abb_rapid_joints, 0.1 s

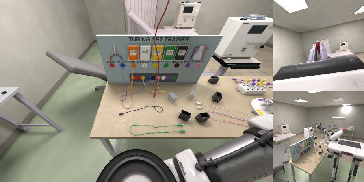R joints 77 113 -30 101 -125 52 48, 676 -112 839, 93 1 37, 1 -100 2, 11. Torso joints 681. Base. Head 0 45. Camera 251 0 625, 71 0 -71, 0 -100 0
MoveAbsJ [77.0,113.4,-30.0,100.9,-124.6,52.5,48.3], vmax, fine, tool0;
g_MoveTo 11.0;
Set_torso [681.2];
Set_base [0.0,0.0,0.0];
Set_head [0.0,45.0];

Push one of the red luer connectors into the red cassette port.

MoveAbsJ [70.6,116.1,-28.7,105.4,-130.5,62.1,54.1], vmax, fine, tool0;
g_MoveTo 0.4;
Set_base [0.0,-0.2,0.0];
Set_head [0.2,45.0];
